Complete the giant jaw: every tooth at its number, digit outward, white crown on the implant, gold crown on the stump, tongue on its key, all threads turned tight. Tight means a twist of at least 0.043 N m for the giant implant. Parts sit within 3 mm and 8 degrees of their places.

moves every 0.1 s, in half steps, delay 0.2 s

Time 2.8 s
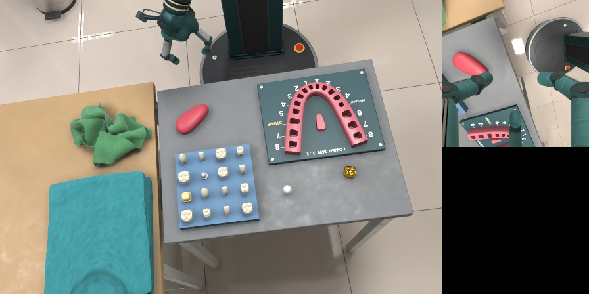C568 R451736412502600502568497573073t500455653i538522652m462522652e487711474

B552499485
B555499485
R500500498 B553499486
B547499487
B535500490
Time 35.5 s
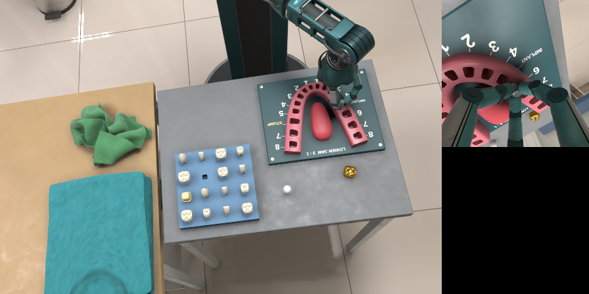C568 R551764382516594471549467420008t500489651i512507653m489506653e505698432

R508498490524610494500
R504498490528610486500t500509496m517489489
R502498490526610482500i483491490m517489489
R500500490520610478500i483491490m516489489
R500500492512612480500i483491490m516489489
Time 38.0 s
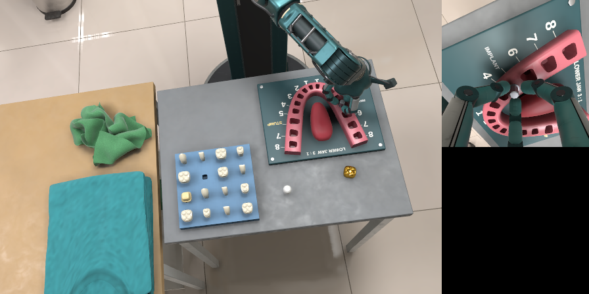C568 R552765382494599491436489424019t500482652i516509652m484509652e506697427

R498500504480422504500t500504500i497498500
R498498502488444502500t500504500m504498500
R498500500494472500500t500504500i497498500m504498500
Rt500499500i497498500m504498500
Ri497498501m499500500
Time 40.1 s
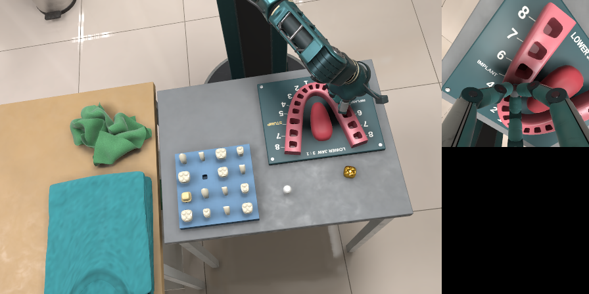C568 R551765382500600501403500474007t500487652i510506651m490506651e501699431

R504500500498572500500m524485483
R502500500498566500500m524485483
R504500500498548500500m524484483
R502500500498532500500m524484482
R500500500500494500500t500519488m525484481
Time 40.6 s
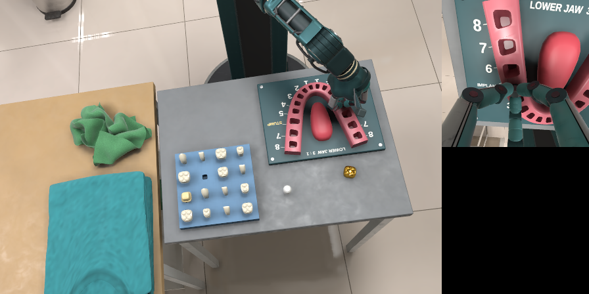C568 R551764382500600501407500537007t500488652i510506651m489507652e496700440

Rm525484481
Rm525484481
Rm525484481
Rm525484481
R500500500500504500500m525484481
R500500502498516502500m525484481
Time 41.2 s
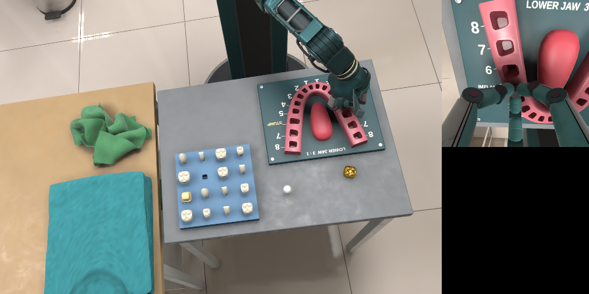C568 R551764381501600501407500537007t500489651i510506651m488507652e496700441

R500500502498528502500m525484481
R502500502498534500500m525484481
R500500502498534500500t500514492i483491489m520487487
R500500502500522500500t500505498i494496497m507495497
R500498502500510500500t500499500i501500500m499500500
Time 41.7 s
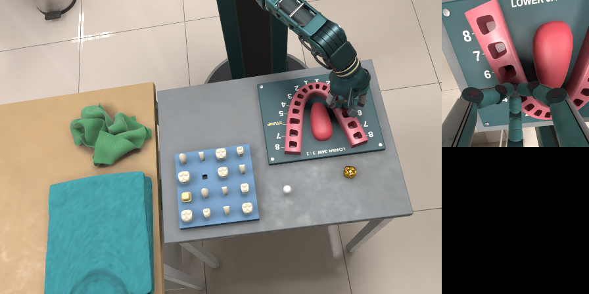C568 R551764382500600500417500555008t500489651i510506651m489507652e495700442

Rt500499500m499501500
R500498500t500499499i501500499m498501499
R500486500t500498499i501501499m498501499
R500476500
R496480494t500492500i506504500m494504500
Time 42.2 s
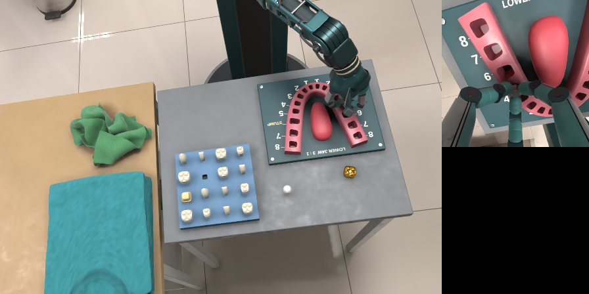C568 R552764382500600500421500561013t500486652i513507651m487508652e495700443

R490490486500502500500t500493501i506504501
R476498464500510500500t500494501m495503501
R459500441500516500500i503502501
R443500417500522500500i502501501
R431500401500526500500
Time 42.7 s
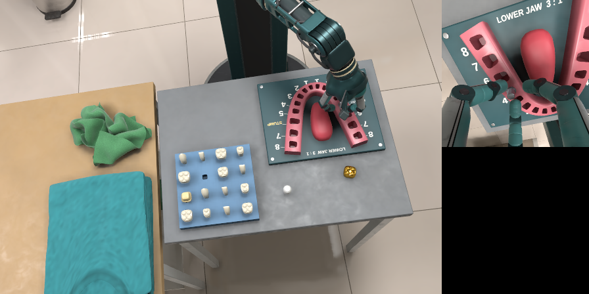C568 R548760376500600500424500565027t500478652i518511652m480511652e495700442

R425500393500528502500
R425500393500528502500
R427500393498528502500
R427500393498528502500
R431506403498524502500
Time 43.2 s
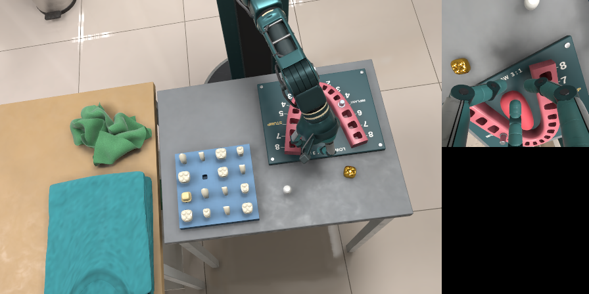C568 R529761349500600501443500582029t500477652i520511652m480512653e498698428

R441516415498522500500
R459524441498516500500
R476526464498510502500
R490516484
R498504496
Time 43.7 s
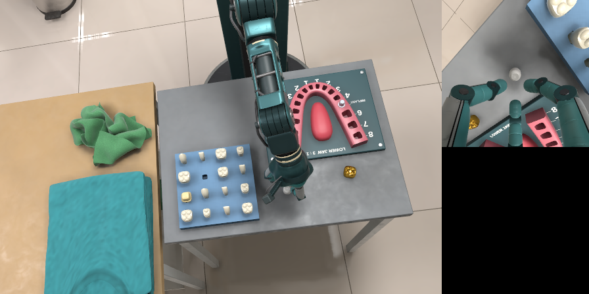C568 R513765326500600501460500592029t500477652i520511652m480512653e498691407

hold
hold
R502508500
R502518500500500498500
R502530500
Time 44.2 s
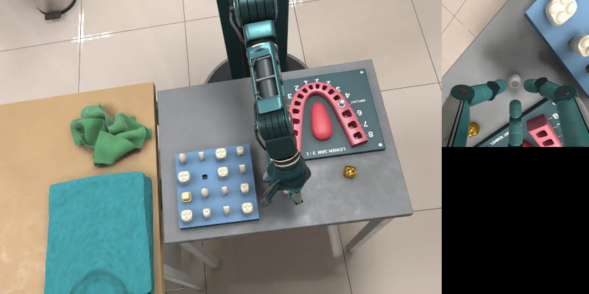C568 R512766325499600500461500592029t500477652i520511652m480512653e497689404

R502538500t500502500i498499500m503498500
R502532500t500505500i496498500m505497500
R500522502
R500510500t500505500i496498500m505497500
Rt500505500i496498500m505497500
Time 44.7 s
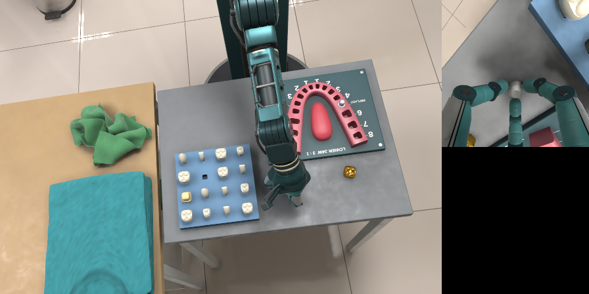C568 R513774325500600500461500592023t500480652i518510652m483510653e498687401

Rt500505500i496498500m505497500
R500498502t500502499i496498498m504498498
R502484504500498500500t500505497i492496496m508495495
R508464510500494500500t500508495i488493493m512493492
R520444530500490500500i489494494
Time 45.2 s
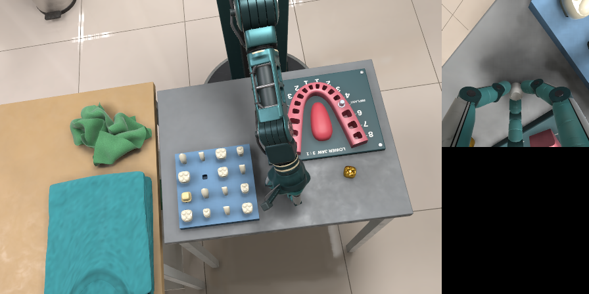C568 R513774326500600500461500592017t500483653i515509653m486508654e498687400

R533432550502484500500m511494494
R549444571502476500500
R565466591500468500500
R573486605502462500500
R575496609502460500500
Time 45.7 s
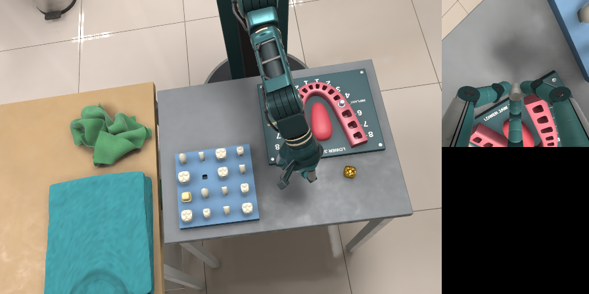C568 R522760338500600499447501585015t500484652i515508652m487508652e498695415

R575502609502460500500
R577502611502460500500
R571500603502464498500
R563500591502468498500
R549502569502474498500
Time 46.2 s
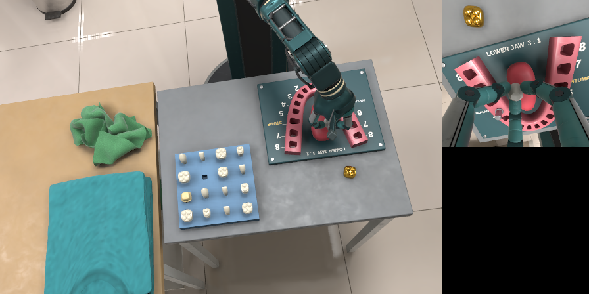C568 R542759368499600499420500559015t500484652i515508652m487508652e497700435

R533502546502484498500
R516502522502492498500
R506500508
hold
hold
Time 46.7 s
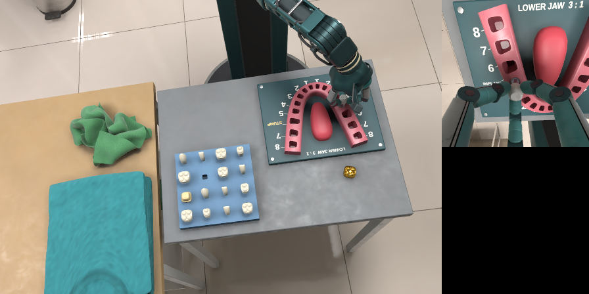C568 R552759382500600500411500545015t500484652i515508652m487508652e495700442

R500506500500500502500
R500512500
R500520500
R500526500t500506498i492495496m508495496
R500522500t500502499i497498499m503498499
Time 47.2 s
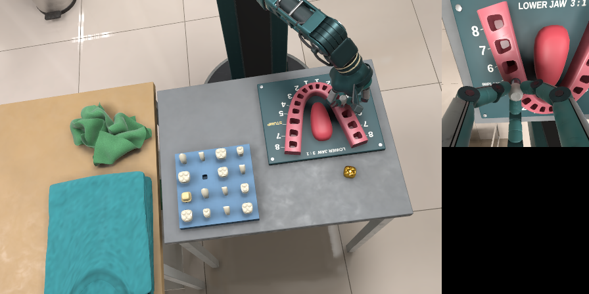C568 R552761382499600500411499545015t500484652i515508652m487508652e495700442

R500514500t500499500i501500500m499500500
R500508500t500499500i501501500
Rt500498500i502501500m499501500
Rt500498500i502501500m498501500
Rt500496500i503502500m496502500
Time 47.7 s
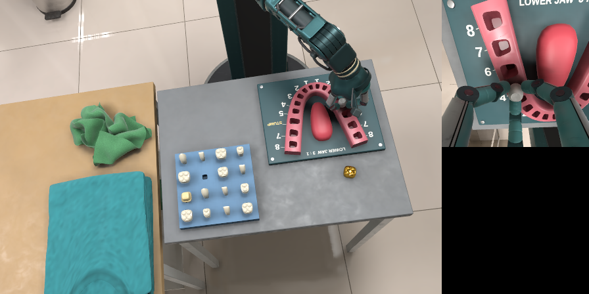C568 R552765382500600500411500545019t500482652i516509653m485509653e496700441

Rt500497500m496502500
hold
R500496500t500499500m498501500
R500484500t500499500
R498474500
R492472498500502502500
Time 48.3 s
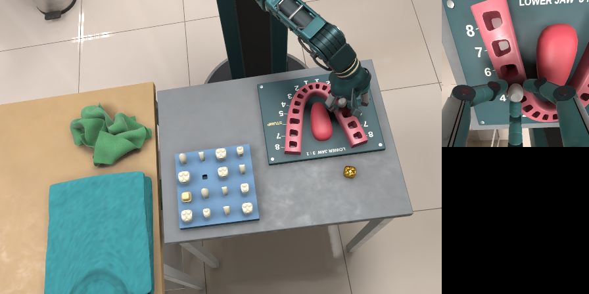C568 R552765382500600500411500545027t500478652i519511653m481511653e496700441

R484476492500504500500
R464486482500508500500
R440496473500512500500i499499499m501499499
R417500461500516500500t500501500i499500500m501500500
R399500455500520500500
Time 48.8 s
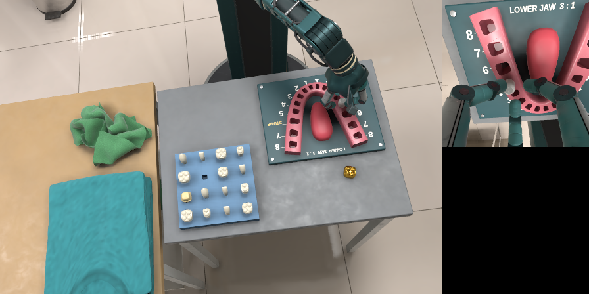C568 R547759380499600500412499548028t500478652i519511653m480511653e494700443

R391500451500522502500
R389500451500522502500
R391500449498520502500
R389500449498520502500
R389500449500522502500
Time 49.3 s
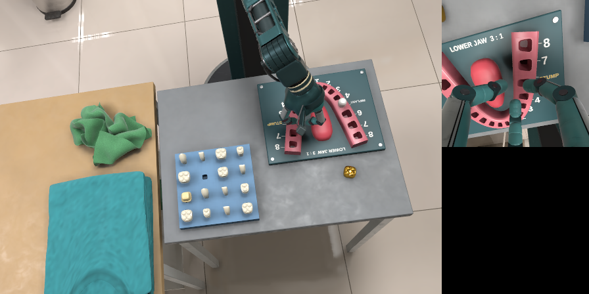C568 R521759368500600500423500563027t500478652i519511653m481511653e493700443

R391500451500522502500
R403500455500520502500
R420502463500516502500
R444504475500510502500
R466504484500506502500
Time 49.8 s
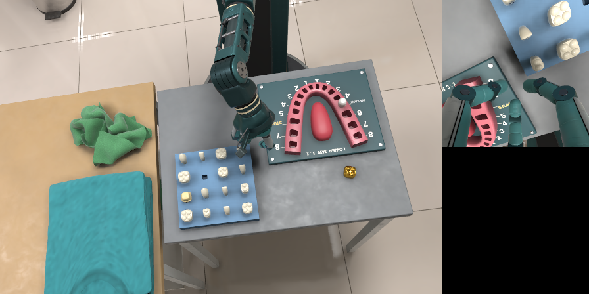C568 R491759355500600500437500577027t500479652i519511653m481511653e490700434

R484502492
hold
hold
hold
R502506500
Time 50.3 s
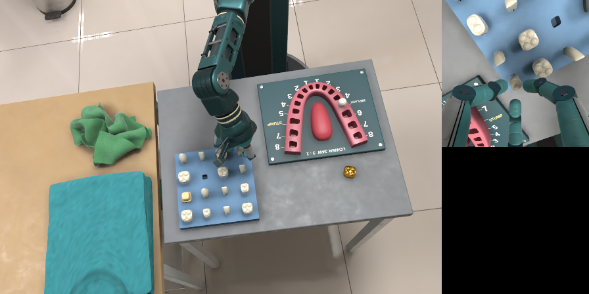C568 R483760351500600500441500581027t500479652i519511653m481511653e488699429

R502516500
R502526500
R500530500498502498500t500502500i497498500m503498500
R500526500t500504500i495497500m505497500
R500518500500500500500t500504500
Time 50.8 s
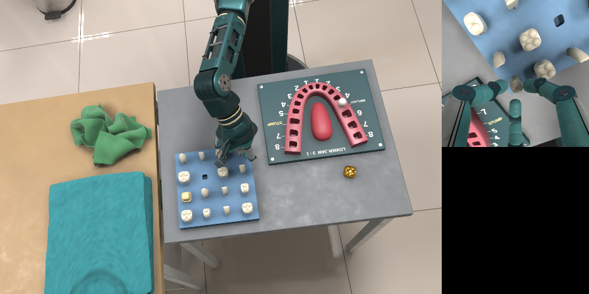C568 R483763351499600500441499581027t500479652i519511653m481511653e488699429

R500508500t500504501i495497500m505497500
R500502500t500502500i499500499m501499499
Rt500503498i495497497m505497497
R500498500t500506497i491495495m509495495
R500484500t500508496i488493494m512493494
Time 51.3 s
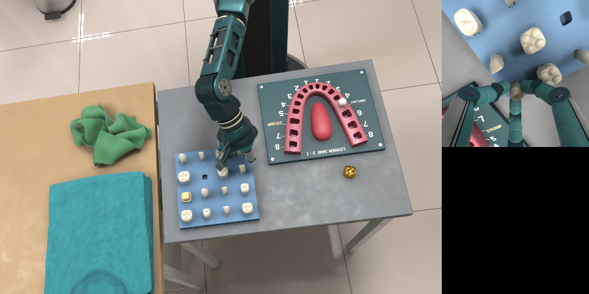C568 R483767351500600500441500581018t500482653i515509653m485509653e488699429

R500468500
R504452502500492500500
R512446506500482502500
R522464510502462504500
R532488514504442504500
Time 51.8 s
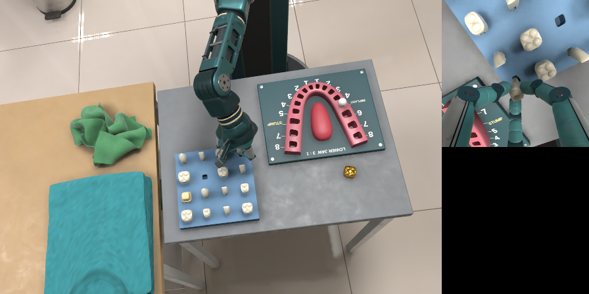C568 R483760351500600500439500580015t500484652i514508652m487508652e488699429

R540498517504424506500
R546500521502414508500
R550500525502408512500
R552500527500408514500
R552502529498408516500
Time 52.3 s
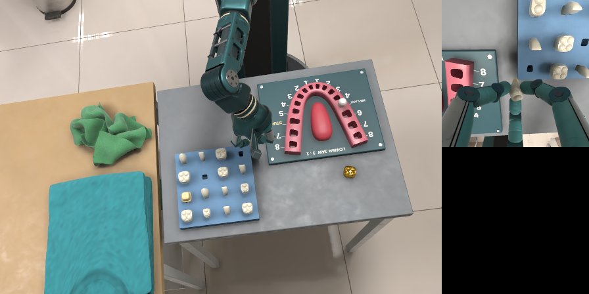C568 R492756355494600499406494533015t500484652i514508652m487508652e489698427

R550502533494406518500
R548502535490404520500
R547502537486406520500
R543504537482404518500
R536504536480402514500
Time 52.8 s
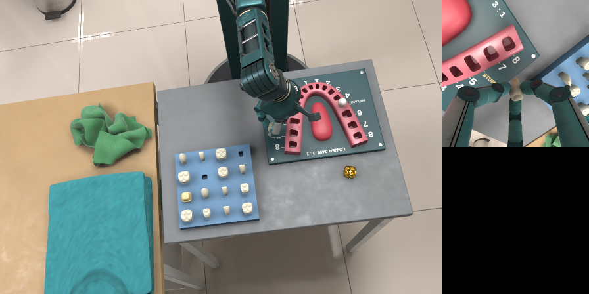C568 R506756363483597483418477448015t500484652i514508652m487508652e494699429

R528504534480400510500
R524502530484400508500
R522502526490398506500m510495495
R520502520494396506500
R522500514498394508500
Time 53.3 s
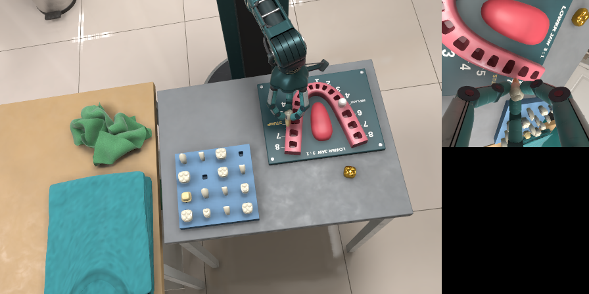C568 R516757372500590456495456410015t500484652i514508652m487508652e493701444

R528498510502396510500
R532498508506398514500
R538498507508400520500
R544496507508402524500
R550496509506404526500
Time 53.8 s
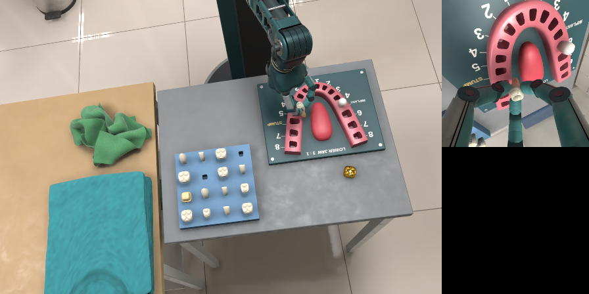C568 R523757377531591473575459448015t500484652i514508652m487508652e493700444

R554496513502406526500
R556496517498406526500
R556498523496408524500
R554498525494410520500
R548500523492422516500m510496495
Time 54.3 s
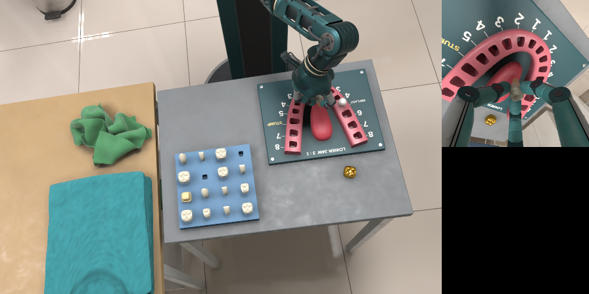C568 R537756380518598502594483530015t500484652i514508652m487508652e501699436

R540500521490436512500m510496495
R528504516492454508500m510496495
R516506510496472504500m510496495
R506506506498488502500i489493494m510496495
Ri489493494m510496495
